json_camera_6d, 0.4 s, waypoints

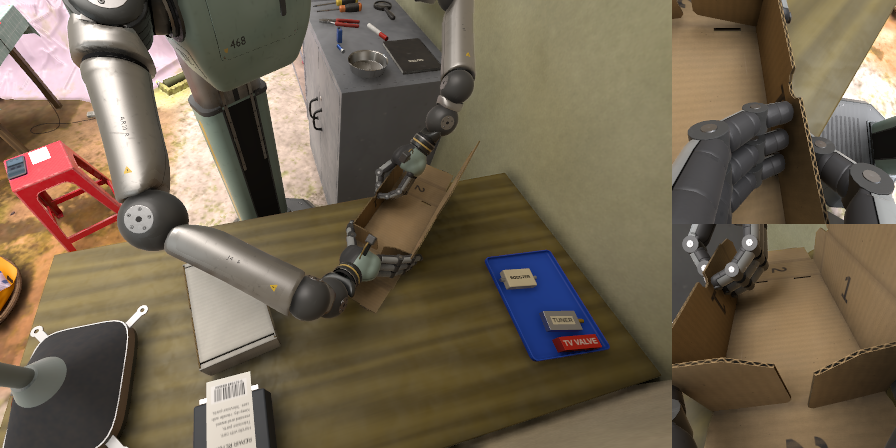R 111 42 746, 54 -42 73, 81 50 -31, 126, tips 0 -84 140, 23 100 131, 0 93 134, -23 89 137. L 130 -84 825, -57 75 35, -69 -66 29, 0, tips 0 13 144, 23 -2 144, 0 -3 145, -23 -4 144. Base. Camera 674, 2 -56 -82
{"right": {"position": [0.111, 0.042, 0.746], "rotation": [0.227, -0.758, -0.612, 0.811, 0.495, -0.312], "gripper": 0.126, "thumb": [0.000, -0.084, 0.140], "index": [0.023, 0.100, 0.131], "middle": [0.000, 0.093, 0.134], "ring": [-0.023, 0.089, 0.137]}, "left": {"position": [0.130, -0.084, 0.825], "rotation": [-0.444, 0.075, -0.893, -0.691, -0.663, 0.288], "gripper": 0.000, "thumb": [0.000, 0.013, 0.144], "index": [0.023, -0.002, 0.144], "middle": [0.000, -0.003, 0.145], "ring": [-0.023, -0.004, 0.144]}, "base": [0.000, 0.000, 0.000]}

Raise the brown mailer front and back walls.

{"right": {"position": [0.114, 0.045, 0.746], "rotation": [0.230, -0.757, -0.612, 0.809, 0.498, -0.312], "gripper": 0.126, "thumb": [0.000, -0.081, 0.141], "index": [0.023, 0.099, 0.132], "middle": [0.000, 0.090, 0.136], "ring": [-0.023, 0.086, 0.139]}, "left": {"position": [0.136, -0.078, 0.829], "rotation": [-0.422, 0.101, -0.901, -0.718, -0.644, 0.264], "gripper": 0.000, "thumb": [0.000, -0.010, 0.132], "index": [0.023, 0.005, 0.141], "middle": [0.000, 0.008, 0.141], "ring": [-0.023, 0.003, 0.141]}, "base": [0.000, 0.000, 0.000]}
